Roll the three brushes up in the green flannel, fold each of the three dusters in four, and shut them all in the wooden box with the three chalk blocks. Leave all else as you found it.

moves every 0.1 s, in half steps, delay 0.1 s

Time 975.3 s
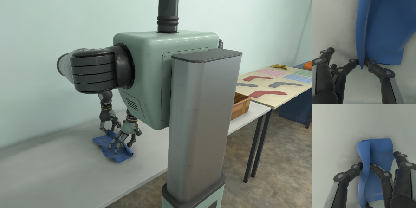C525 R464667477480597483427474437000t500492646i523577645m500508647r477587641e517551534 L431666515499600500424499435000t500508645i523423645m500491646r477422645e415554455

R500498496 L498498496
hold
hold
hold
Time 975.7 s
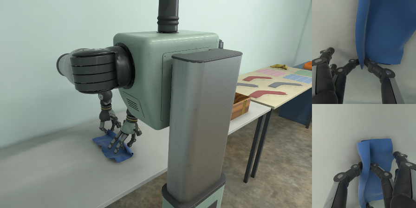C525 R464667477480597483427474437000t500492646i523577645m500508647r477587641e517551534 L430666515499600500424499435000t500508645i523423645m500491646r477422645e415554455

R502500500502500500500t500527484i500501500 L502496498t500476486i500499500
Rt500521489i500507497m500469482r500504497 L504496498t500482490i500494498m500528484r500494497
R504498500t500507495i500517491m500487493r500507495 L506496498t500496497i500482491m500511495r500484491
R504498500502500498500t500501499i500522486m500497499r500513490 L506496498t500502500i500482489m500501500r500482489
R506496502t500496499i500518487m500502499r500512490 L506494500t500507500i500482487m500496500
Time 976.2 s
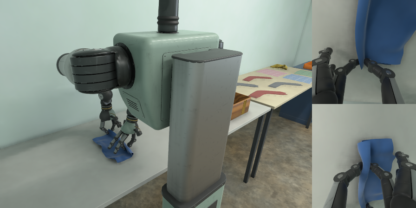C525 R464667477480597484427475437000t500492646i523584642m500509648r477590639e517551534 L431666515499600500424499435000t500508645i523415642m500491646r477416642e415554455

R506494502t500499499m500500499 L508494504t500504500m500498500r500489492
R508494504504502496500t500495499i500505496m500503499r500505496 L510492506t500507500i500491492m500494500r500492494
R510492508508502492500t500498500m500501500 L512490506500500498500t500502500i500496496m500498500
R512488510508500490500t500496500m500504500 L512488508t500505500i500496496m500496500r500498498
